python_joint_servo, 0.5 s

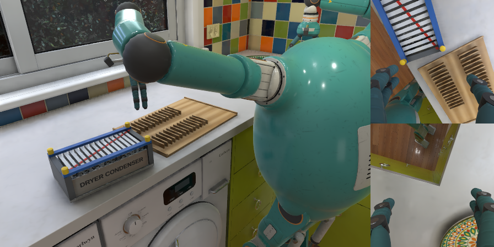R joints 71 104 -36 125 -63 99 -166, 311 -348 201, 1 1 -100, 84 54 1, 126, tips 0 -75 146, 12 74 147, -12 74 147. L joints 94 121 -70 118 -66 97 6, 288 459 204, 0 0 -100, 97 -25 0, 118, tips 0 69 146, 12 -66 147, -12 -66 147. Torso joints 477. Base. Camera -514 767 525, 77 -46 -45, -52 -85 -3
right.servo_j([1.245, 1.816, -0.635, 2.182, -1.105, 1.732, -2.901])
right.gripper.move(0.126)
right.move_thumb(0.000, -0.075, 0.146)
right.move_index(0.012, 0.074, 0.147)
right.move_middle(-0.012, 0.074, 0.147)
left.servo_j([1.637, 2.104, -1.214, 2.055, -1.147, 1.691, 0.112])
left.gripper.move(0.118)
left.move_thumb(0.000, 0.069, 0.146)
left.move_index(0.012, -0.066, 0.147)
left.move_middle(-0.012, -0.066, 0.147)
torso.move(0.477)
base.move(0.000, 0.000, 0.000)

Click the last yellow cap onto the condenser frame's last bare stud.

left.servo_j([1.663, 2.121, -1.161, 2.086, -1.097, 1.751, 0.154])
left.gripper.move(0.126)
left.move_thumb(0.000, 0.074, 0.145)
left.move_index(0.012, -0.073, 0.146)
left.move_middle(-0.012, -0.074, 0.146)
